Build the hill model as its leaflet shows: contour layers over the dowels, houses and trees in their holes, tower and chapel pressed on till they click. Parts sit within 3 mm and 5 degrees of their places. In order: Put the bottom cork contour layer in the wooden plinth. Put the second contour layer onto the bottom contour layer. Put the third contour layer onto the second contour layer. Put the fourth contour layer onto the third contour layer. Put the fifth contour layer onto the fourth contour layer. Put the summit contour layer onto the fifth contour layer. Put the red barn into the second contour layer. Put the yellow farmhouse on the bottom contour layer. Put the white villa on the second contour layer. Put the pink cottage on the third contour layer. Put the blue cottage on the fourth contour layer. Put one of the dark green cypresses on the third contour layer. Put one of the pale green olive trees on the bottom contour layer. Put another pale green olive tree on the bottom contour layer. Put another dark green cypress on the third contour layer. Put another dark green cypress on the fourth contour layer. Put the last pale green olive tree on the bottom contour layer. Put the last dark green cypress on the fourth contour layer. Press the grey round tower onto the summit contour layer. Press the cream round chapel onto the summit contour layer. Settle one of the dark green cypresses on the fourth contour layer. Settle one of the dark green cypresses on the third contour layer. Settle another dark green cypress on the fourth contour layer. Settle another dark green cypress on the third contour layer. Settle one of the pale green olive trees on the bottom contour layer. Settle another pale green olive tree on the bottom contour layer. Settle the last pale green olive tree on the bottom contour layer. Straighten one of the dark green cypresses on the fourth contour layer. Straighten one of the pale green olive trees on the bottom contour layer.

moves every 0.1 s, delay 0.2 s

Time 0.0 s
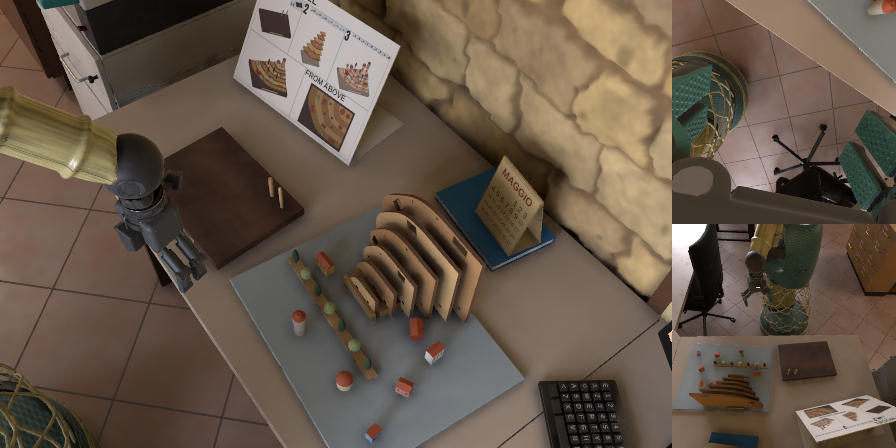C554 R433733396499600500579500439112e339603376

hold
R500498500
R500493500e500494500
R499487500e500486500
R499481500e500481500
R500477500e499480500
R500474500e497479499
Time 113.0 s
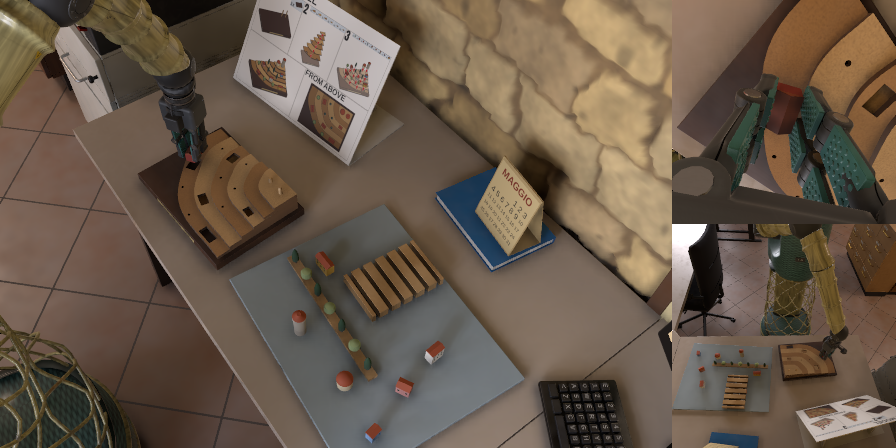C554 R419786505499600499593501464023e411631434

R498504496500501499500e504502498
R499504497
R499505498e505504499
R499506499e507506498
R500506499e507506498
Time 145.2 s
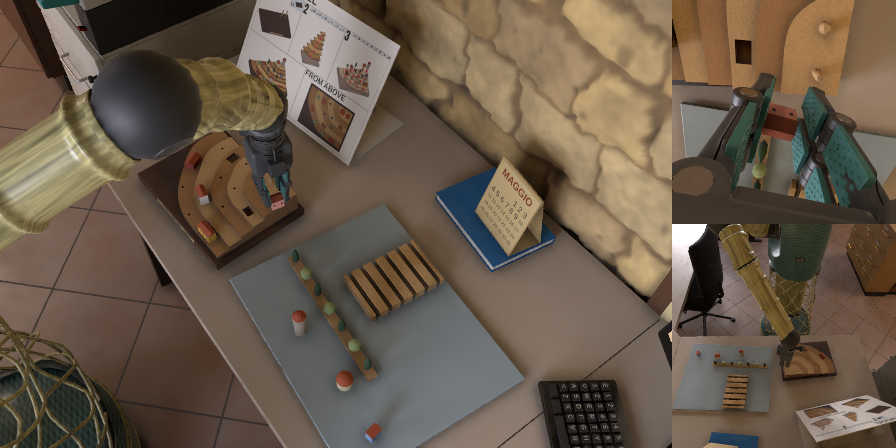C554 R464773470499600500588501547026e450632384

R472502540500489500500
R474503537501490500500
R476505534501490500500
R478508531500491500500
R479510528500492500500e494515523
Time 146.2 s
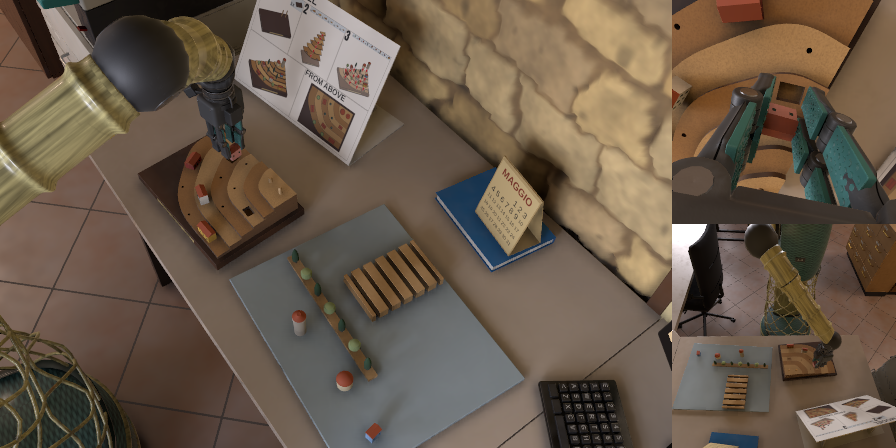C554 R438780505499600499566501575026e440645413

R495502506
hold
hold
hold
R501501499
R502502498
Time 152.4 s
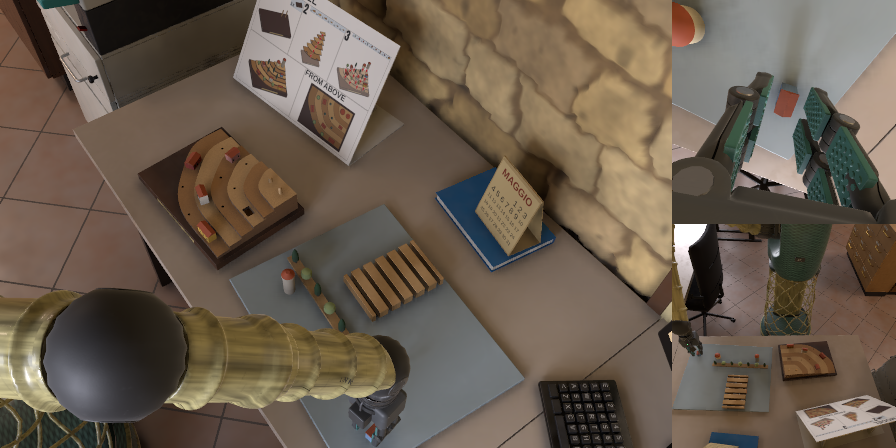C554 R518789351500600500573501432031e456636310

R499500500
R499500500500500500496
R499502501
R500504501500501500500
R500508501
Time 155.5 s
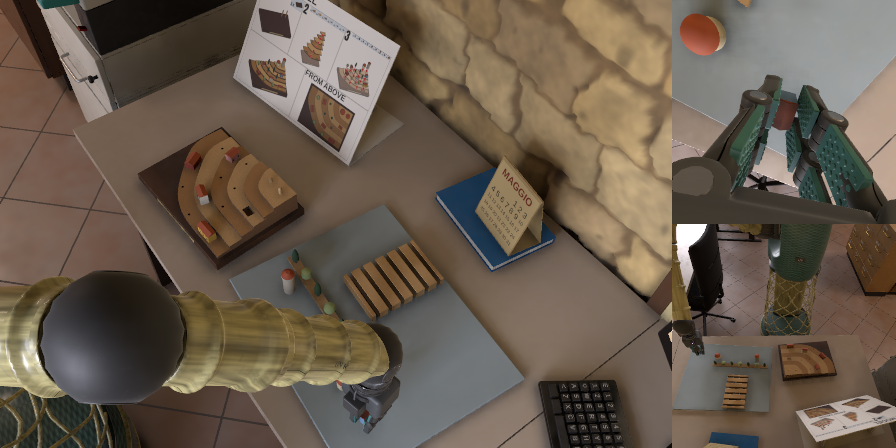C554 R513785359500600500579500438016e454630315

R476481543500485501500
R476487544500485500500
R475493546501485500500e499493523
R475497547501484500500e501497523
R475499547500484500500e502498527
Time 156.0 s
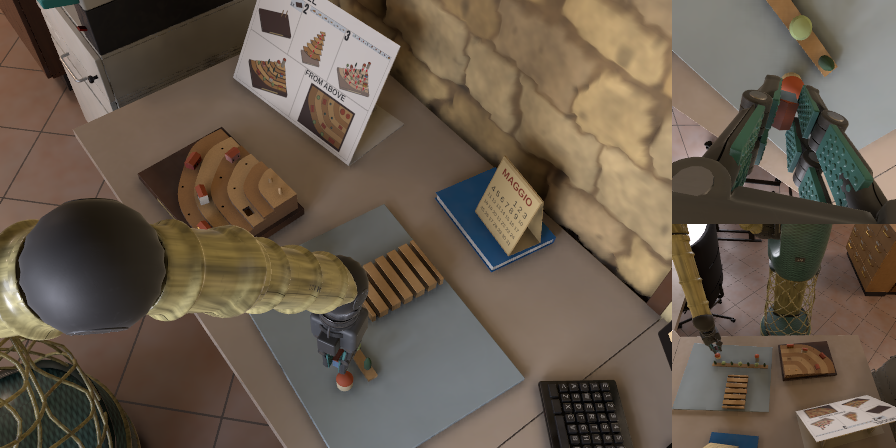C554 R498775385500600500594500465016e452622328

R474500547500484501500e502499530
R473500548501484501500e501500530
R474499548501484500500e500500530
R474500546500484500500e500501531
R474500546500484500500e500503531
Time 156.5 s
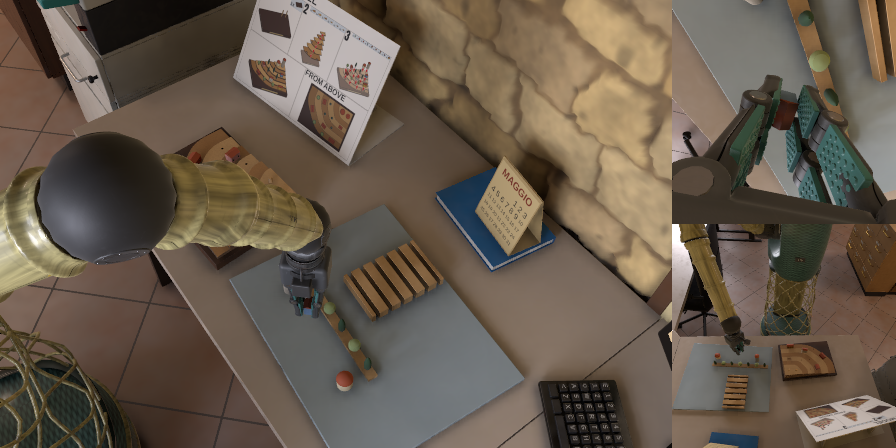C554 R485775408500600500600500493016e452621346

R474500548501483500500
R474500547501484500500
R474500547501484500500
R475500546501484500500e498507530
R476501543500485500500e499509527
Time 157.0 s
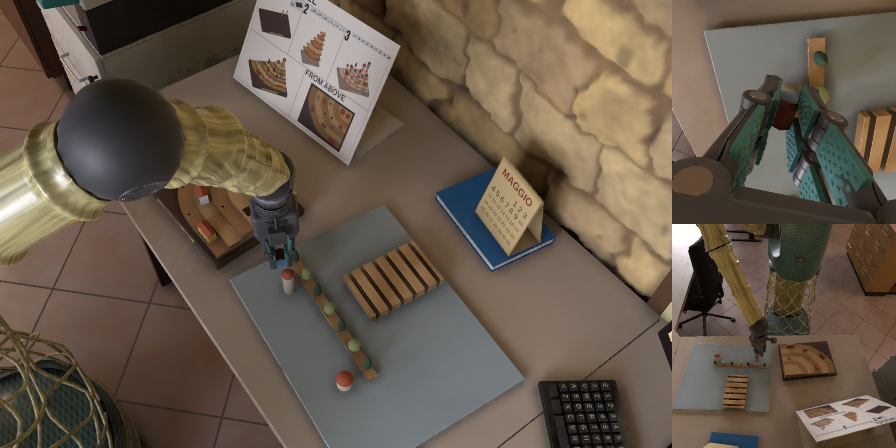C554 R470775434500600500597500524016e451622365

R478502540500486500500
R480505537501488501500
R482506534501489500500
R484506530501490500500
R485506526500491500500
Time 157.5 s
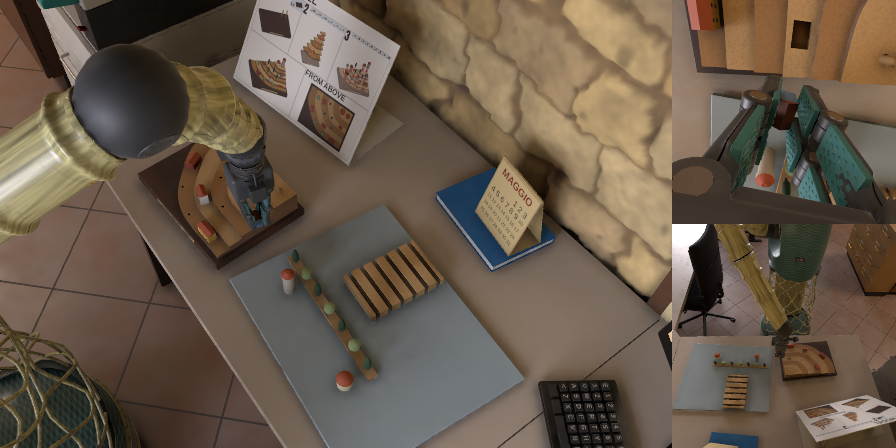C554 R458777456500600500587500549016e449628380

R489505520500493500500
R492504514501495500500e501507508
R496501506
R499500501
R500500500500500500500
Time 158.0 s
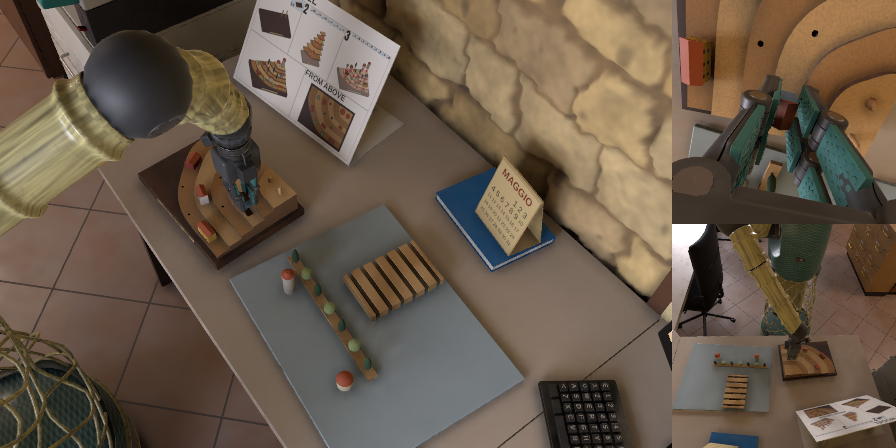C554 R451779468500600501580500560016e448631387

hold
hold
R501501499
R502503497
R502504497
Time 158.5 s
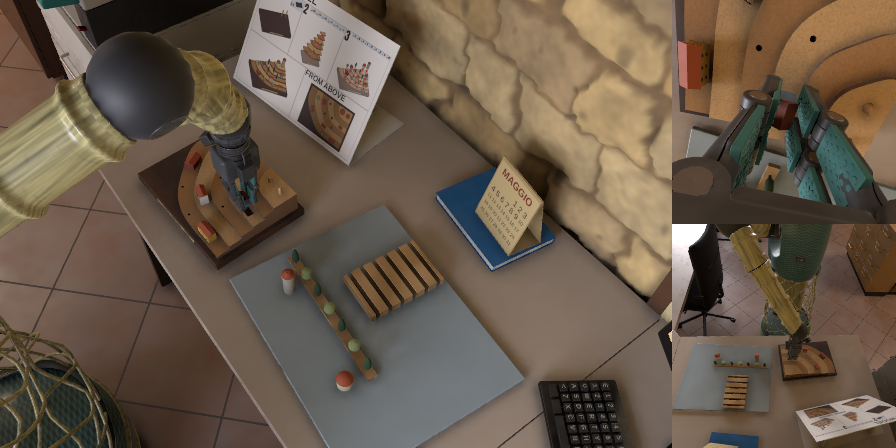C554 R451780468500600501580500560016e449632387

R502504497
R503503497
R502504497
R501505498
R501505499
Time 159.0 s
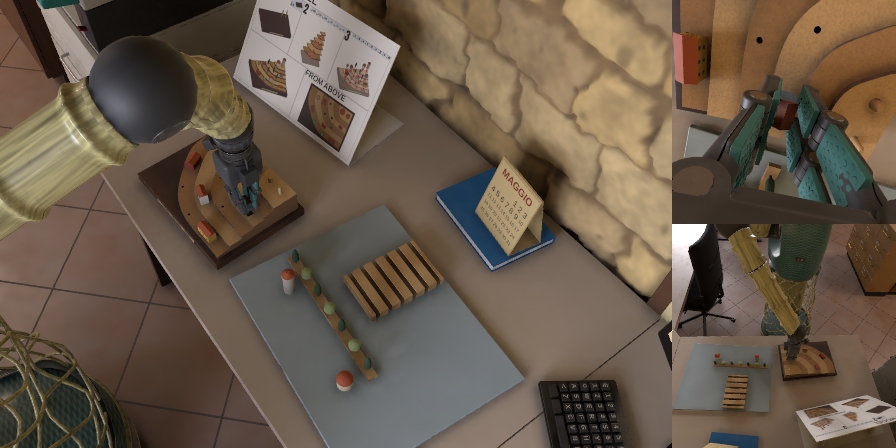C554 R453782466500600501580500560016e449633387

R500505499
R500505500
R500504500
R500502500500500500510
R500502500500500500509
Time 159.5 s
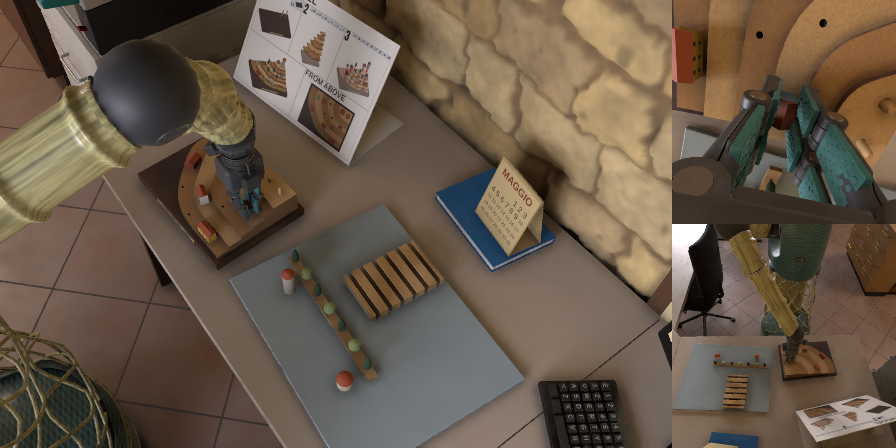C554 R453785465500600501580500560016e450634388

hold
hold
hold
hold
R500498500
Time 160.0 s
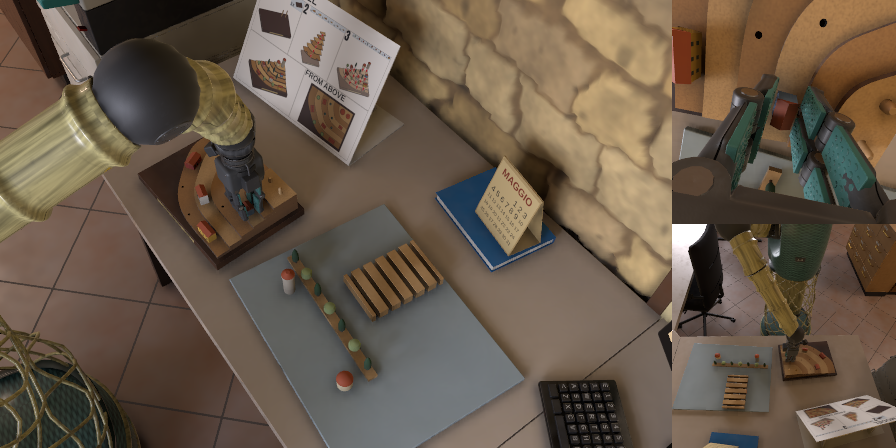C554 R453785465500600501580499560025e450634388

R500493500
R501487500
R502484498501500501500
R507485492502501502500
R514488485504502503500e511500467
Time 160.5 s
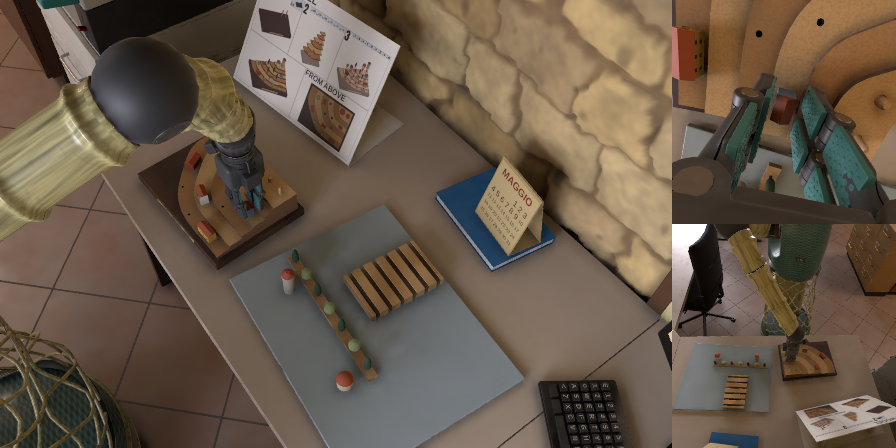C554 R453781465500600501580500560026e450632385

R523492478506502504500e518508452
R529497472507503505500e521515443
R531501470508503506500e521520441
R530504471508503506500e518523443
R526507475507503504500e514524452
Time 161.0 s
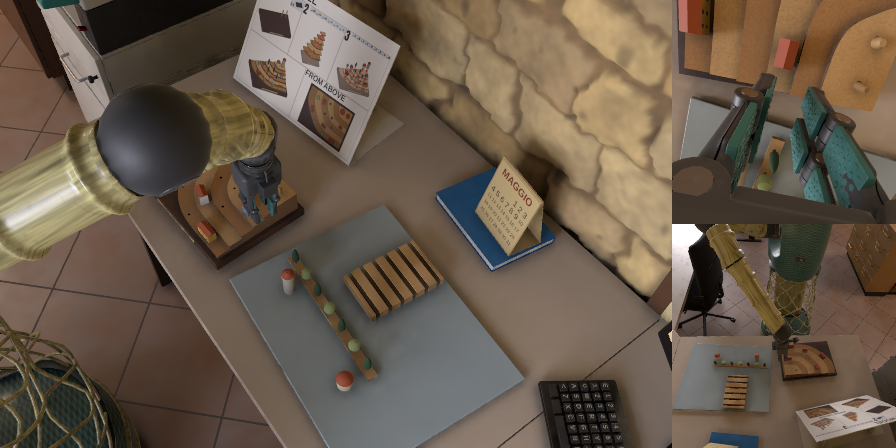C554 R465776454493599511582500557026e459636359

R521510480505503503500
R514510486503502502500
R508509492502501502500
R503505497
hold
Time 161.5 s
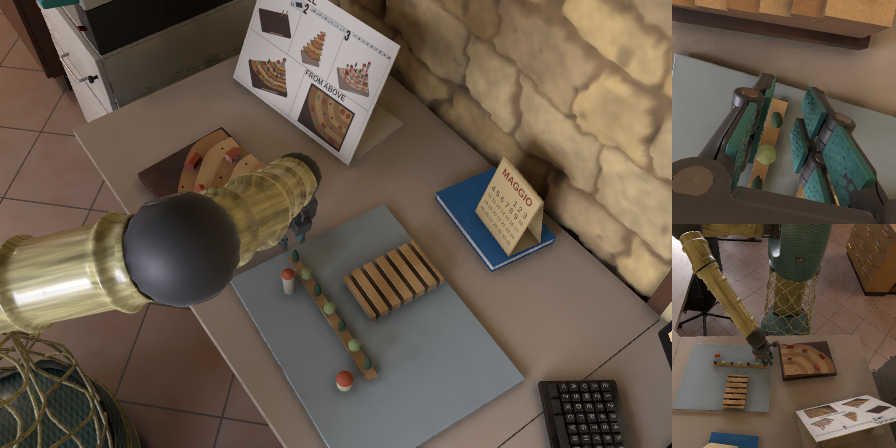C554 R477781443486597522585500553026e464647342

hold
hold
hold
R500501500500500500497
R500504501
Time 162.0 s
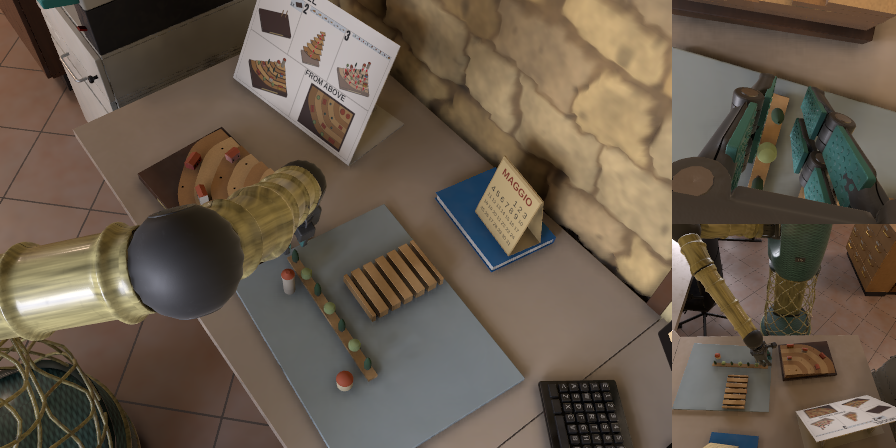C554 R477782443486597522585500553026e465648341

R499508502
R499511501
R500512501500500499500
R500513500
R499514500
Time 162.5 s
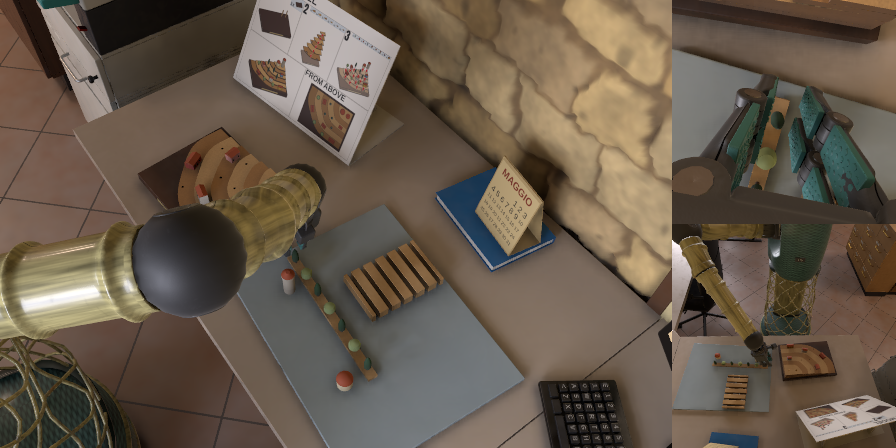C554 R477786443486597522585501553023e465650344

R499514500
R500510500
R500507500
hold
hold
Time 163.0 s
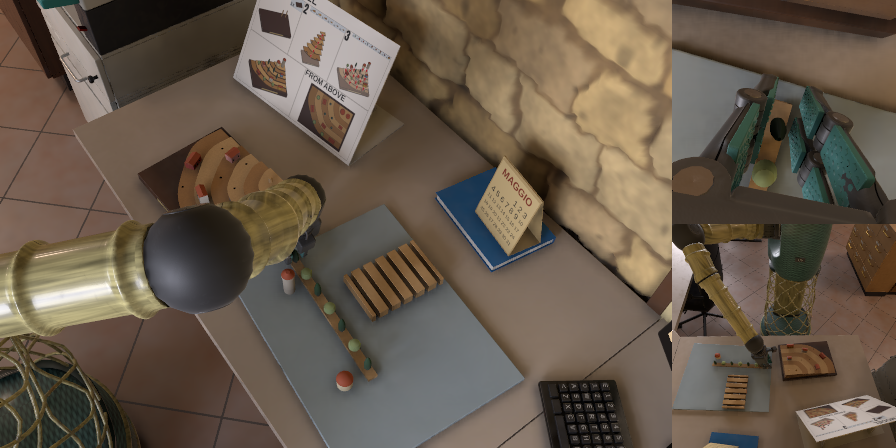C554 R477793443486597522585500553023e466653346

R500499500500500500477
hold
hold
hold
hold
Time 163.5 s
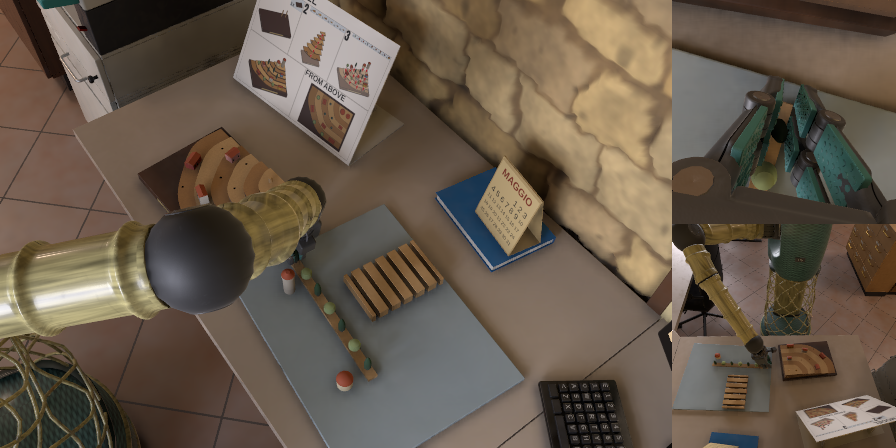C554 R477793443486597522585500553013e466654346

R499496500
R499492500
R499489501
R499488501
R500491500
R500497500
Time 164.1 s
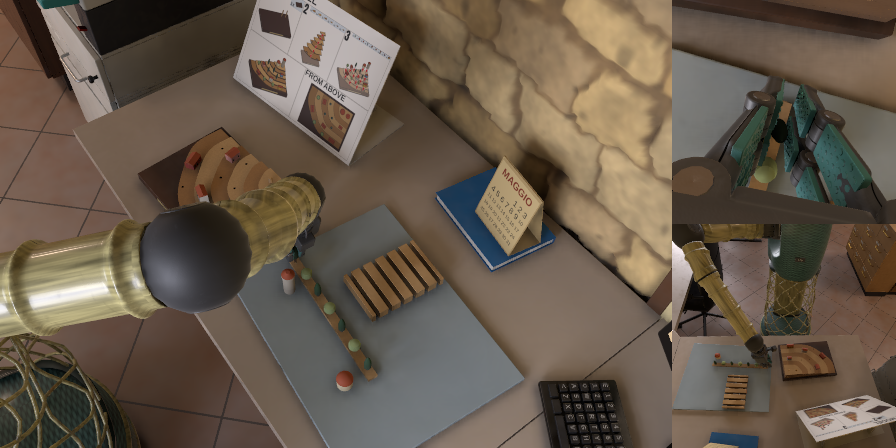C554 R477788443486597522585500553013e466651345

hold
hold
R496493504e499497498
R492485509
R487477515
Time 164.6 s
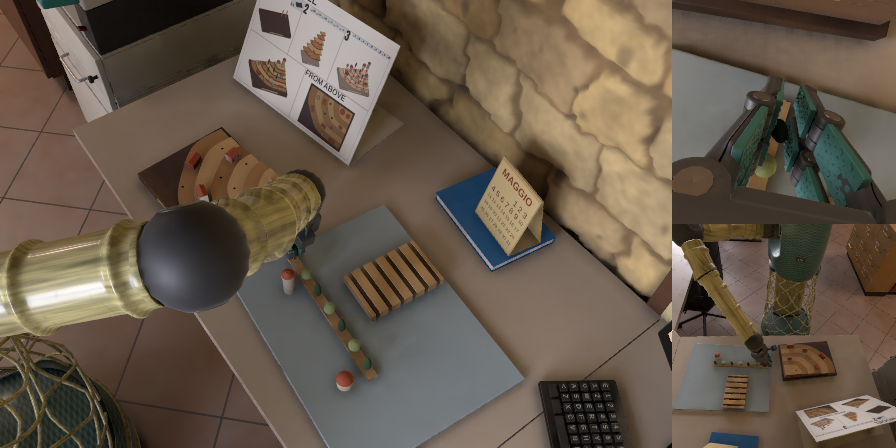C554 R476787444486597522585500553013e465650344

R483471520
R479472525
R475477529
R472486533500500500500e492486529
R470493536500500499500e492490534
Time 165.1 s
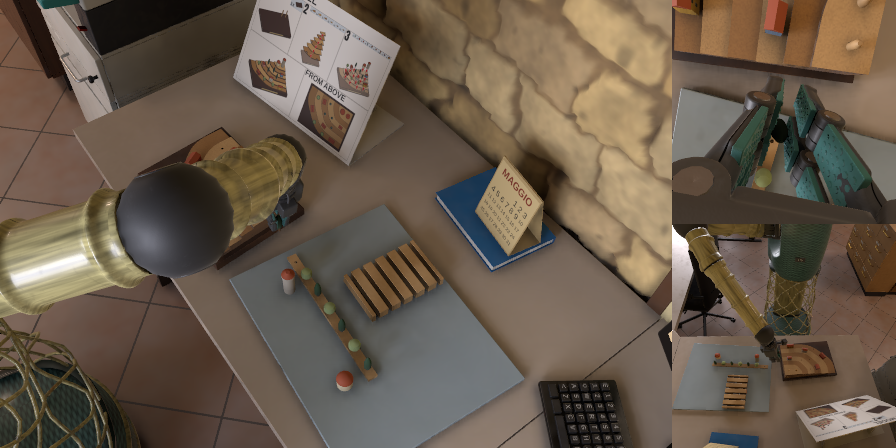C554 R466774455487597522585500553013e461639353

R468497538
R468499538
R468500538
R469502536501500499500
R472505532e488499536
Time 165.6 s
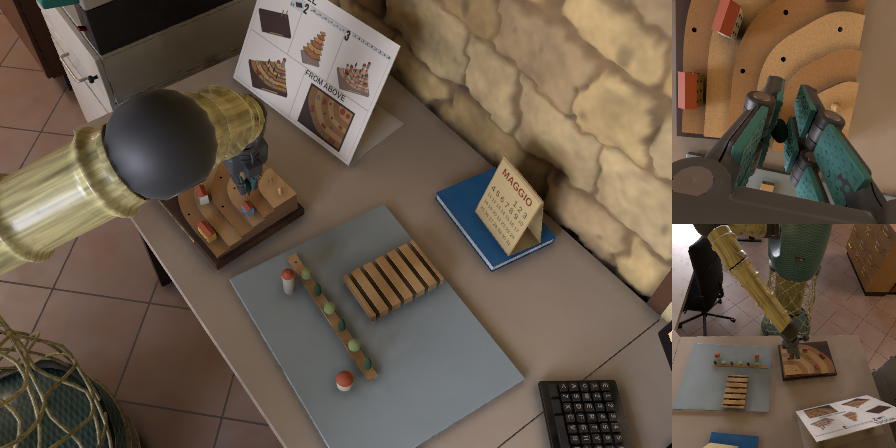C554 R447772478488597522585499553013e455635374

R475508529
R480513524
R485514519
R488513513
R492509508
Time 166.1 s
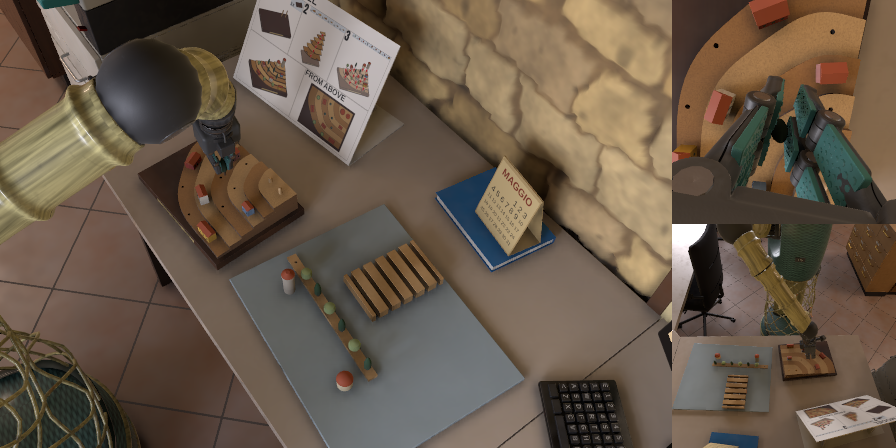C554 R435778491488597522585498553013e449637392

R496504504
hold
hold
hold
R500501500
R500503501
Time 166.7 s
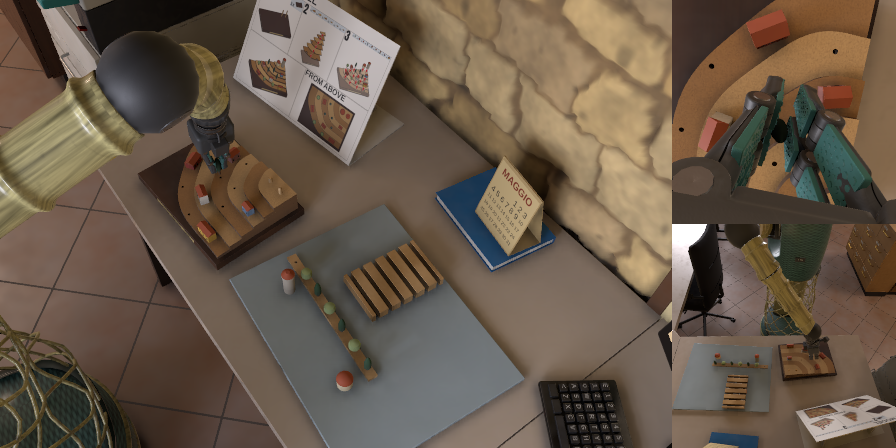C554 R434780493488597522585498553013e448638396

R500505501500500499500
R500506500
R500506500
R500505500
R500505500
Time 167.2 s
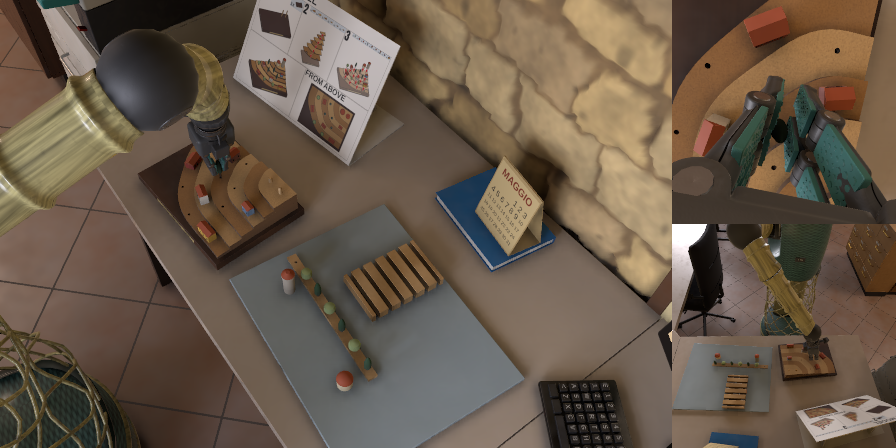C554 R434783493489597522585497553013e447639398

R499505500
R500506500500500500510
R500504500500500500509
hold
hold
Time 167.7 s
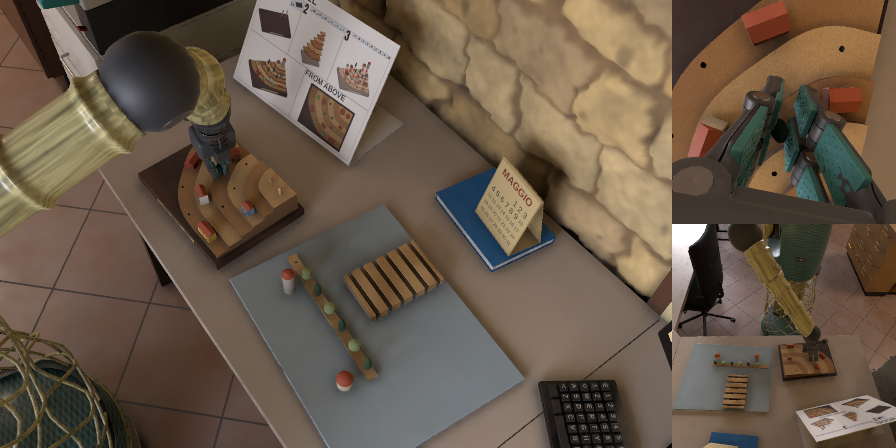C554 R434785493489597522585498553022e447640399

hold
hold
hold
hold
R499495500
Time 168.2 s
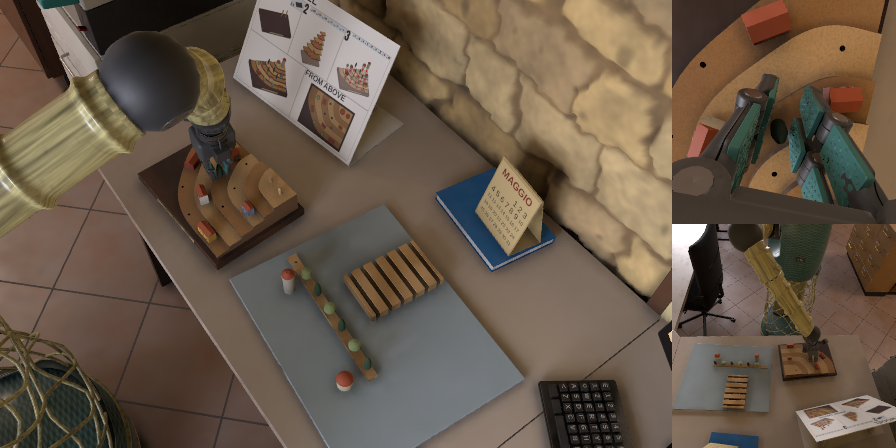C554 R434785493489597522585497553022e447640399

R499490500
R500485500
R500481500
R502479499e503491485
R504479495500500500514e505492482
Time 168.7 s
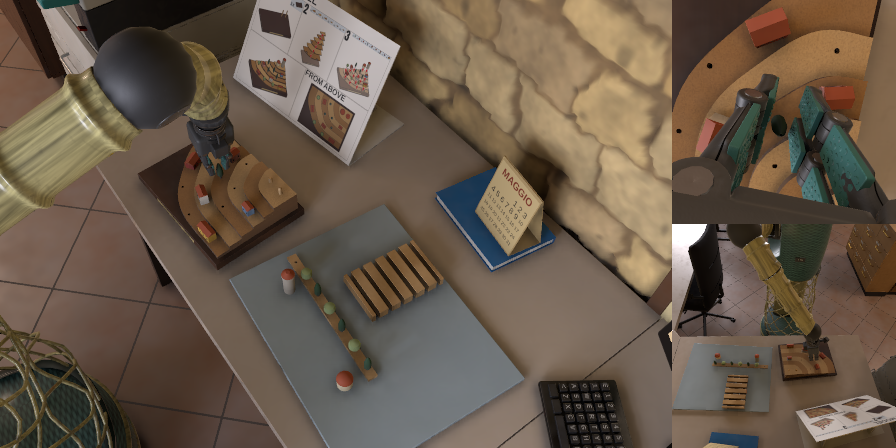C554 R434778493489597523585497553022e446636396

R509483486e506492478
R516488478500500501500e508494473
R523494469e512498465
R528498462e515501459
R530500458
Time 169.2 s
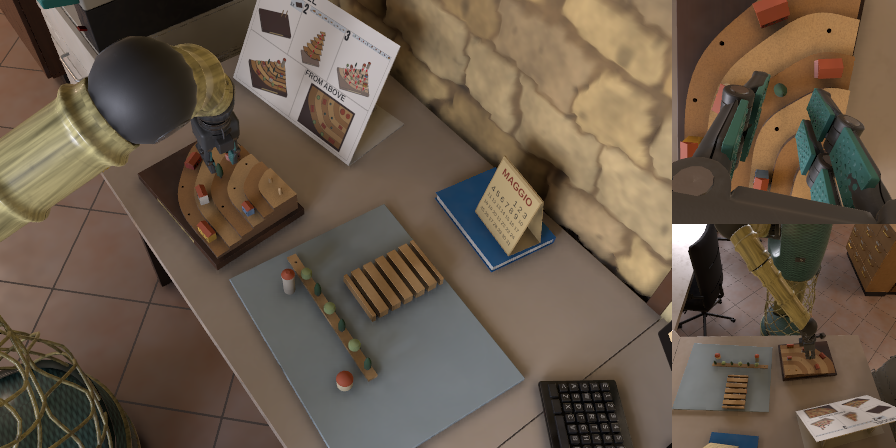C554 R441771483489597523585498553036e451632382

R531500457
R530500457
R530499457499500501500
R531500457e511511452
R531500457
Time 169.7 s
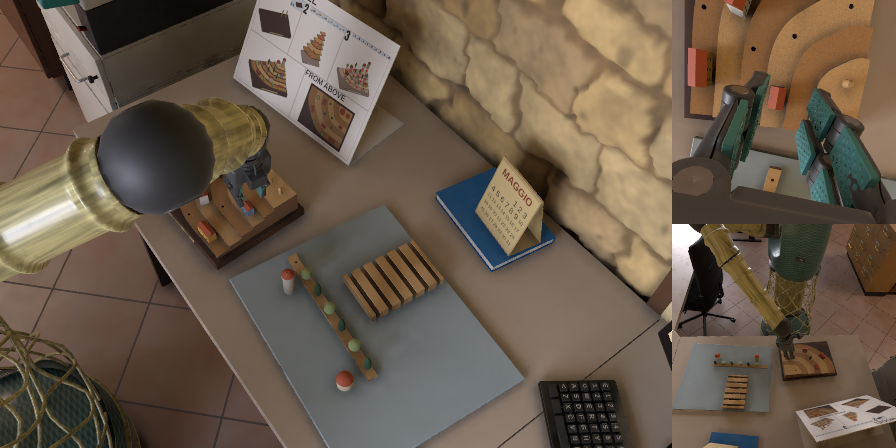C554 R458771460488597523585498553036e458634358

R531500457
R531499458
R531500458
R530501457e501513456
R530501457500500501500e500514457
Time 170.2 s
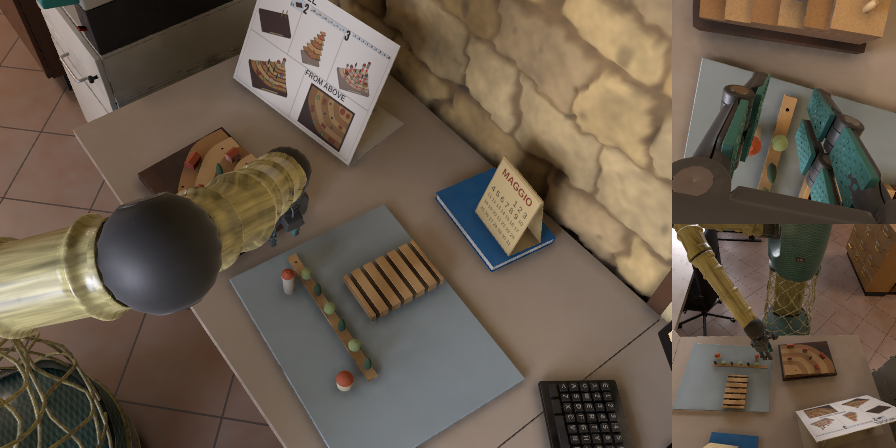C554 R476771436488597523585499553036e461639332

R530500457e498512461
R530501459e497511465
R528504462e497512469
R525508465499500500500e498513475
R522513470e500515482
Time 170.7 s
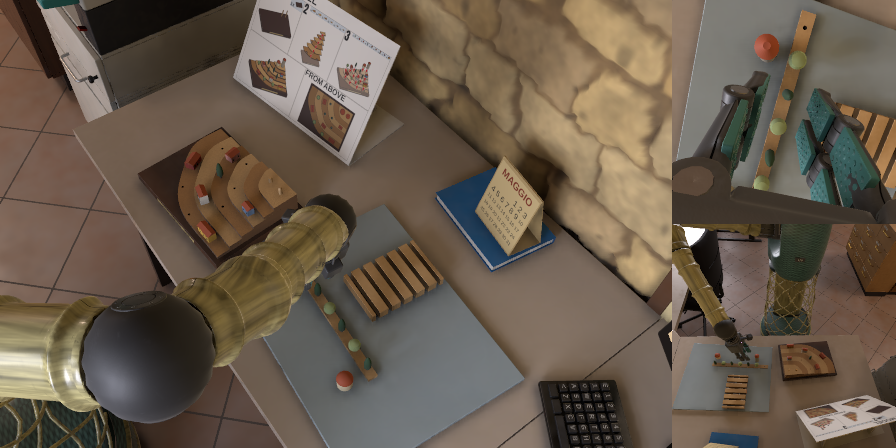C554 R495772411486596523585499553036e460646310

R519518474
R516520478
R514520480
R513519482
R511514486
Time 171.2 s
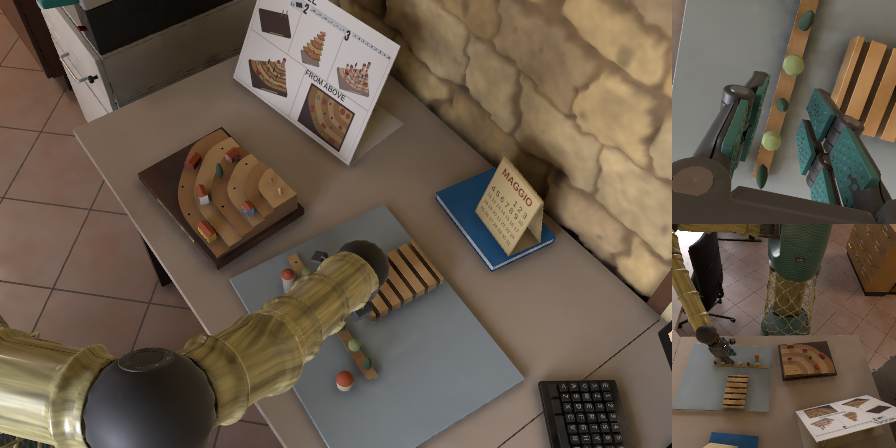C554 R504781399486596522585500553036e461655303

R506510490
R503504495500500500500
hold
hold
hold
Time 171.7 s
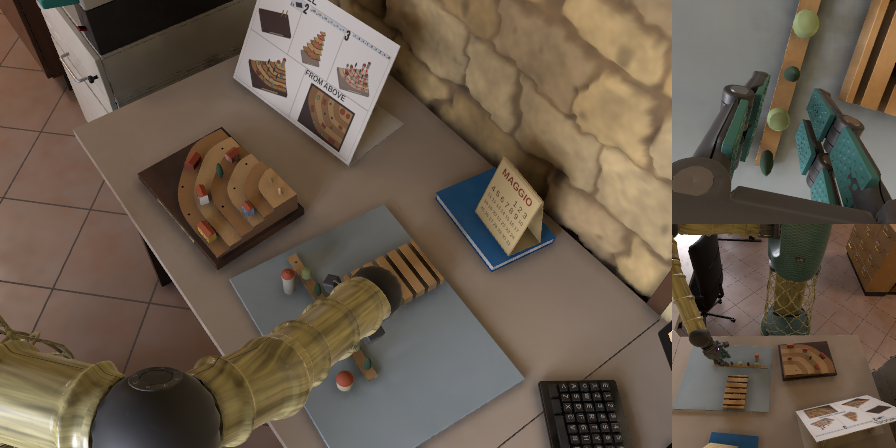C554 R508786394486596523585500553036e461658301

hold
hold
R499499501
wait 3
R499502501500500500496
R500506501
R500510501
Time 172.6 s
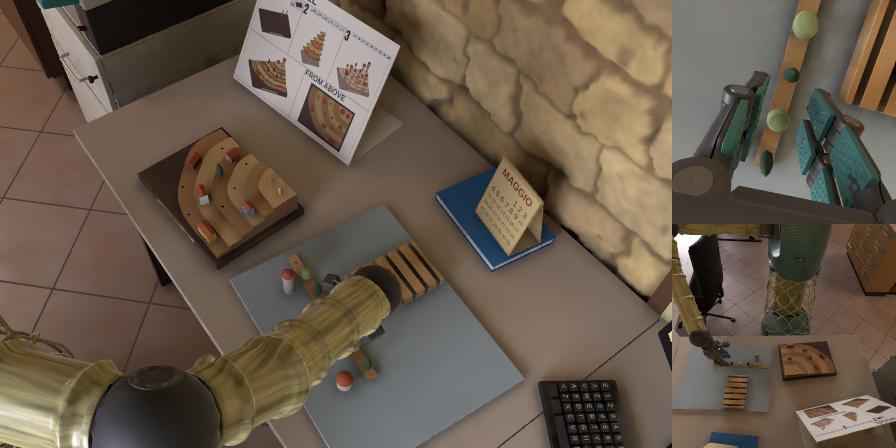C554 R507786394486596522585500553035e462658302

R500512500500500499500
R500511500
R499508500
R499504500
R500501500
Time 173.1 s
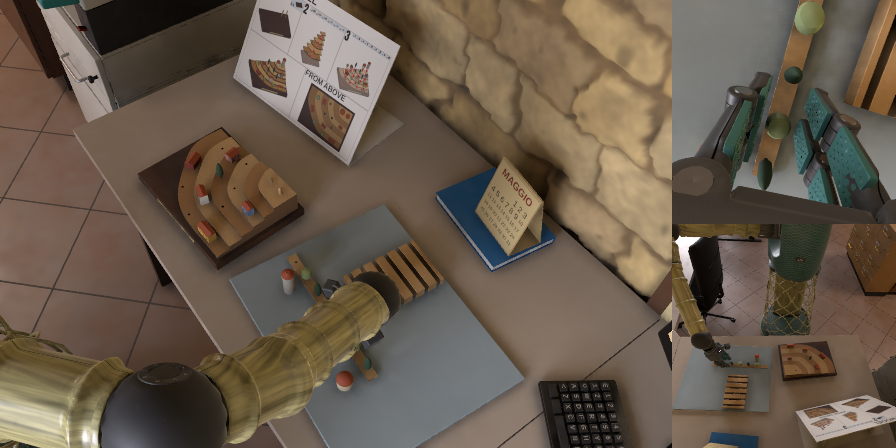C554 R507792394486596522585500553032e463661304

hold
R500499501500500500468
hold
hold
R499500500
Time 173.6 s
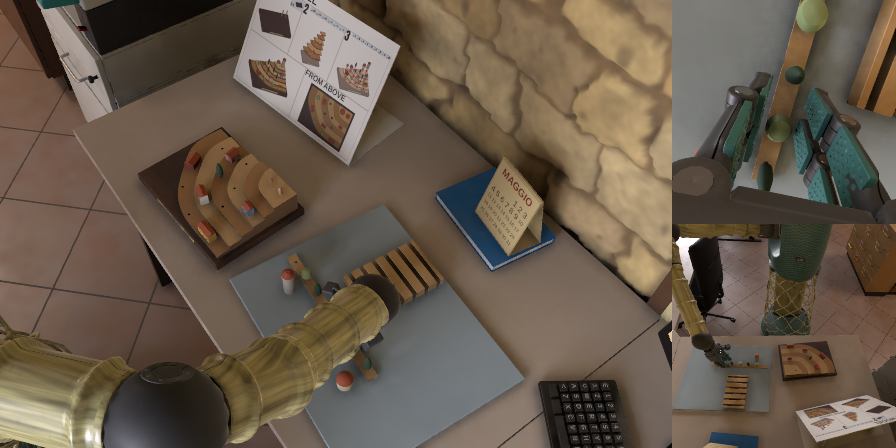C554 R508793395486596522585500553022e463661304

R499498500
R499494500
R500490500e498498495
R500487500
R499489500
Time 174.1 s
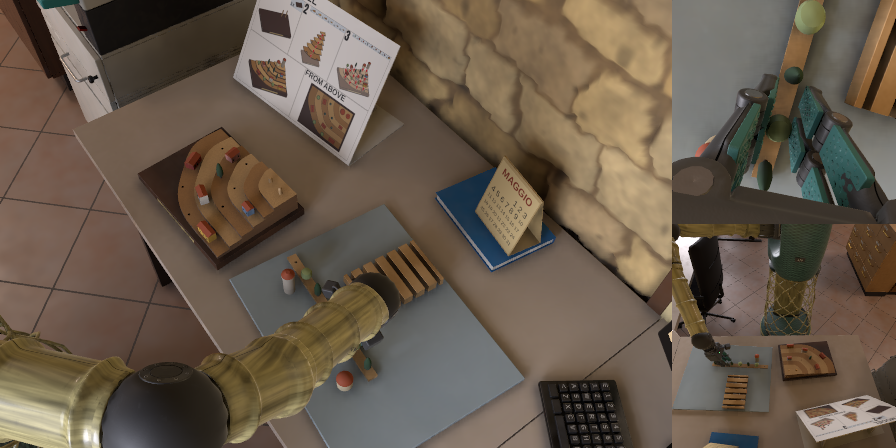C554 R508790394487596523585499553021e462660303

hold
hold
hold
hold
R497491504
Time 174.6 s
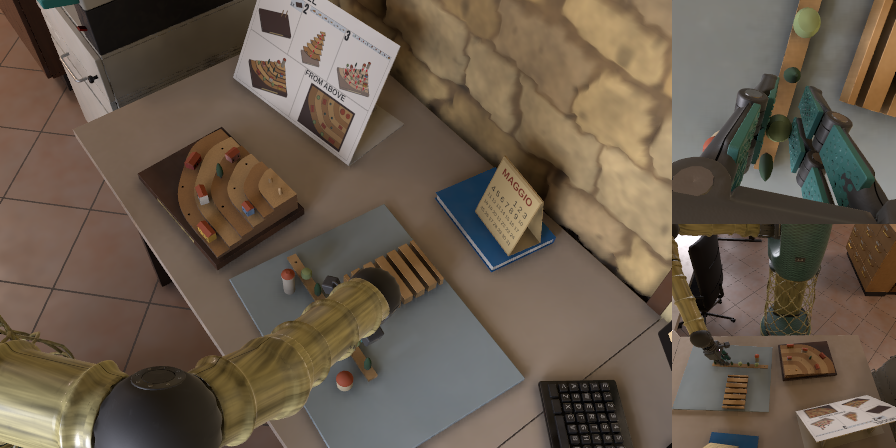C554 R508788394486596522585500553021e462659302

R495482509
R491475515
R487472522
R482476529e499483513
R479483535e501485520
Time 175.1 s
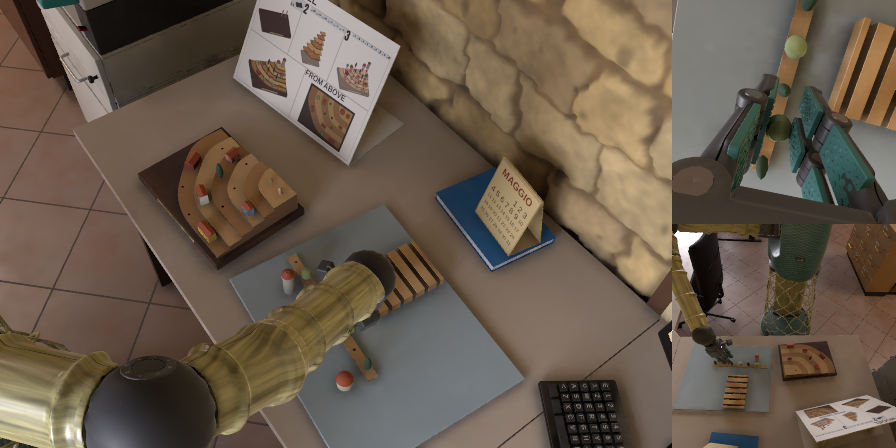C554 R503776402487597523585499553021e460652304

R476491541e504488528
R474496545500500500500e505489534
R472499546e505491537
R472500545500500499500e504492539
R473499545
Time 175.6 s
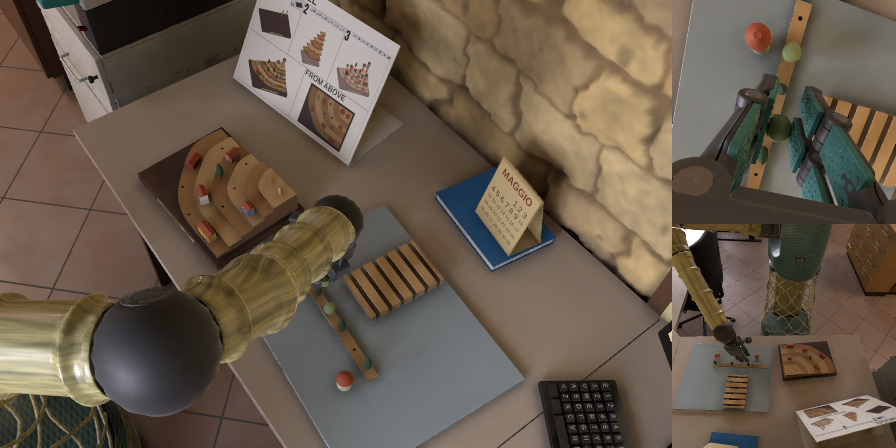C554 R488773425487597522585500553021e462645320

R473499546
R472500546
R472500545
R473499545e497495541
R473499545e496497541
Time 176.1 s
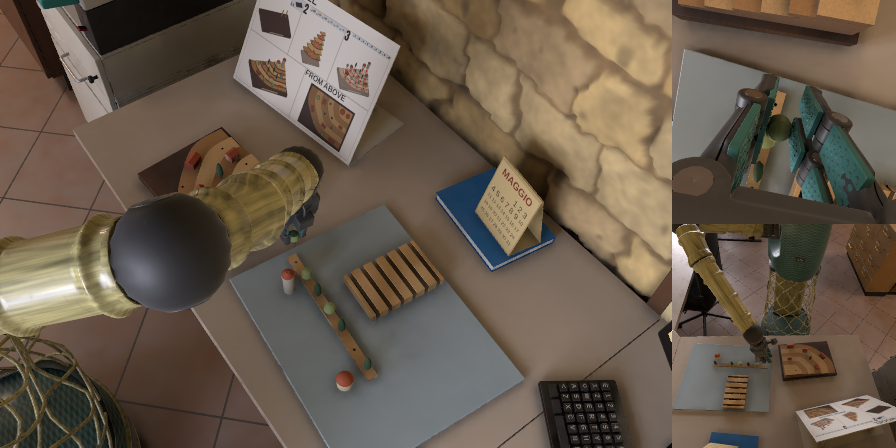C554 R474773448487597522585499553021e462640345

R473499545501500499500e494496543
R473499546e493497543
R472500546
R472500545
R473500545
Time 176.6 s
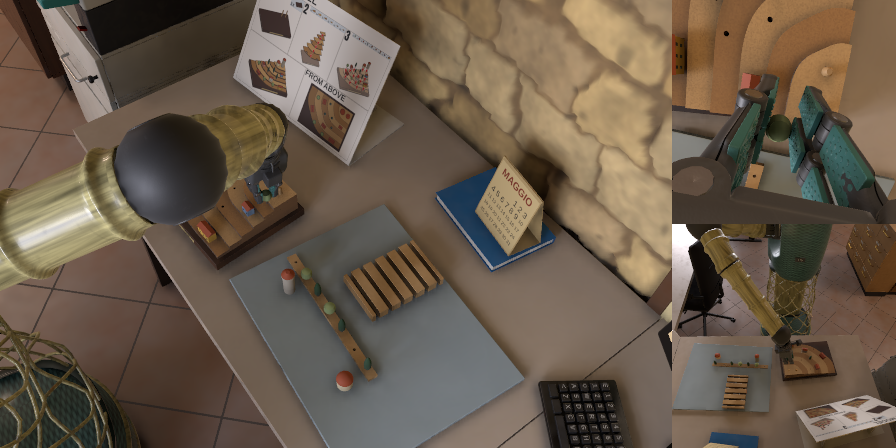C554 R457773475488597522585498553021e458639369

R472499545
R472499546500500499500e486502541
R473499545
R474500545
R474501543
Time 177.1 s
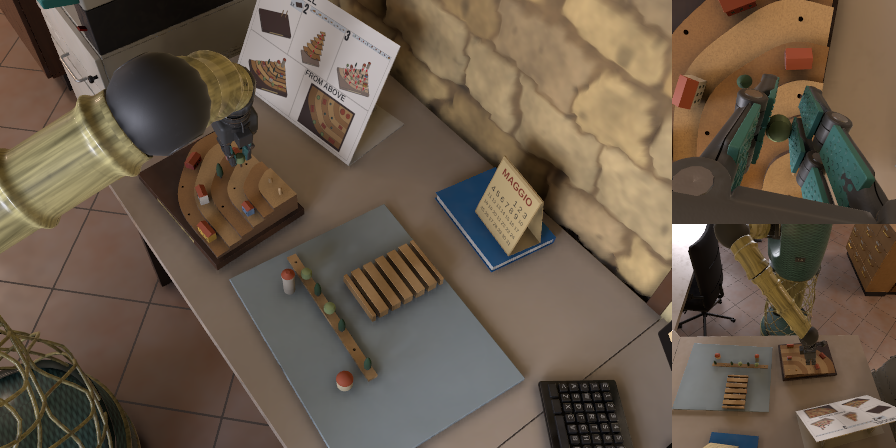C554 R443773497489597521585498553021e450640393

R477504536
R482508528
R489513518
R495515509
R498513503
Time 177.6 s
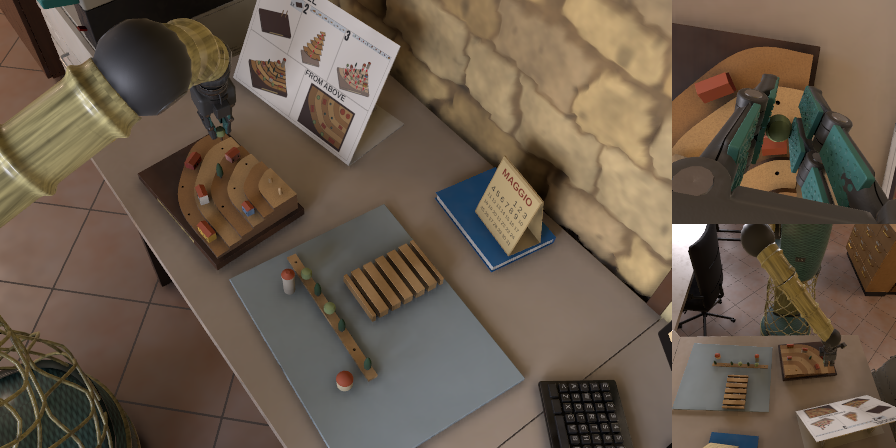C554 R432777515489597521585498553021e442644410

R499510501
R500505500
Re501502499
hold
hold
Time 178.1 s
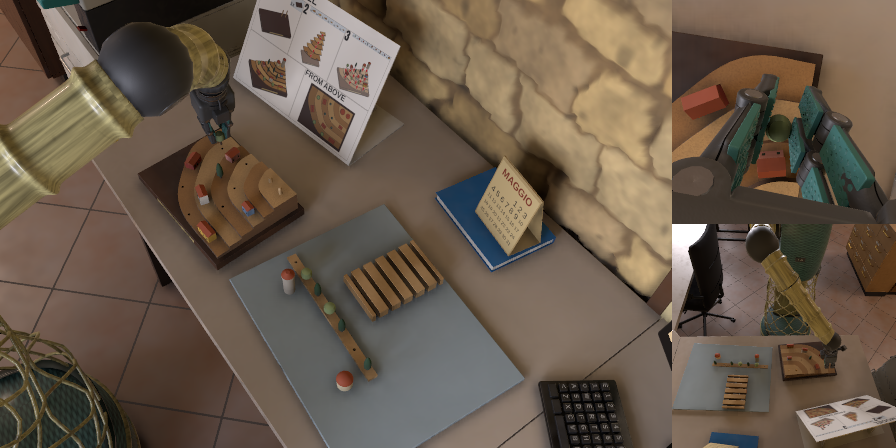C554 R432782516489597522585498553021e442647412

hold
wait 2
R500501500
hold
R500500500
hold
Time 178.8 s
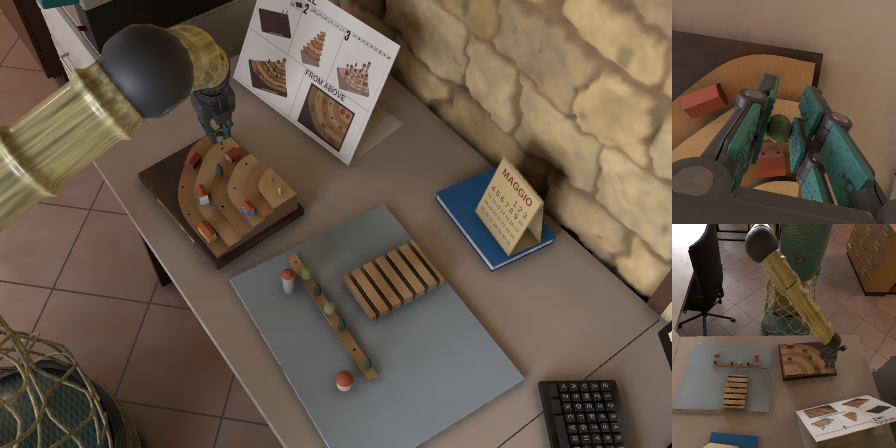C554 R432782516489597522585498553021e442648412

hold
R500501500
R500503500
R499505500
R499506500
R500505500
R500505499
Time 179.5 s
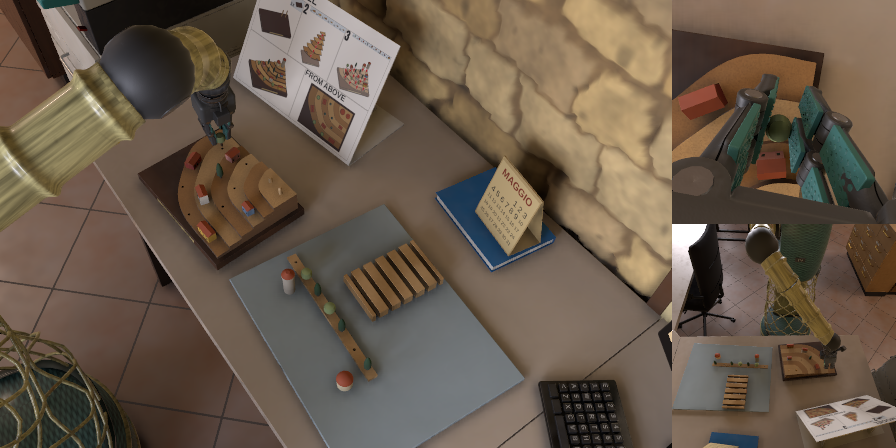C554 R431784516489597522585498553021e442649412

R500505499
R500505500
R500505500
R500504500500500499510
hold
